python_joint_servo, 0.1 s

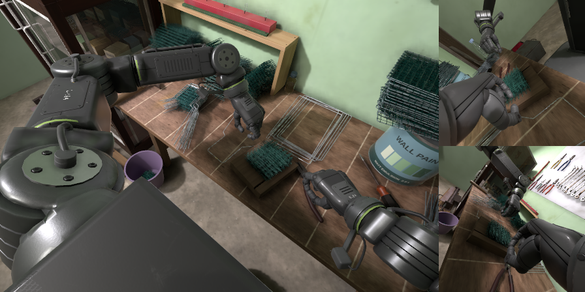R joints 60 45 -84 134 26 -41 43, 387 29 100, 20 35 -91, 45 79 41, 0, tips 14 33 90, 16 42 91, 6 37 57, -8 34 51, -18 34 46. L joints 59 64 -66 101 115 -71 -71, 443 231 77, -1 -7 -100, 13 99 -7, 7, tips 14 -25 91, 15 -54 92, 6 -37 62, -8 -34 55, -18 -33 49. Torso joints 499. Camera 109 48 540, 45 38 -81, 64 -77 0
right.servo_j([1.039, 0.785, -1.474, 2.335, 0.461, -0.715, 0.754])
right.gripper.move(0.000)
right.move_thumb(0.014, 0.033, 0.090)
right.move_index(0.016, 0.042, 0.091)
right.move_middle(0.006, 0.037, 0.057)
right.move_ring(-0.008, 0.034, 0.051)
right.move_little(-0.018, 0.034, 0.046)
left.servo_j([1.025, 1.124, -1.158, 1.757, 1.999, -1.236, -1.240])
left.gripper.move(0.007)
left.move_thumb(0.014, -0.025, 0.091)
left.move_index(0.015, -0.054, 0.092)
left.move_middle(0.006, -0.037, 0.062)
left.move_ring(-0.008, -0.034, 0.055)
left.move_little(-0.018, -0.033, 0.049)
torso.move(0.499)

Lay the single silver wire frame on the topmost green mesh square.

right.move_thumb(0.015, 0.035, 0.089)
right.move_index(0.016, 0.040, 0.090)
right.move_middle(0.006, 0.037, 0.058)
right.move_ring(-0.008, 0.035, 0.051)
right.move_little(-0.018, 0.034, 0.047)
left.servo_j([0.958, 1.238, -1.130, 1.695, 2.055, -1.211, -1.324])
left.gripper.move(0.009)
left.move_thumb(0.014, -0.024, 0.091)
left.move_index(0.015, -0.055, 0.092)
left.move_little(-0.018, -0.033, 0.050)
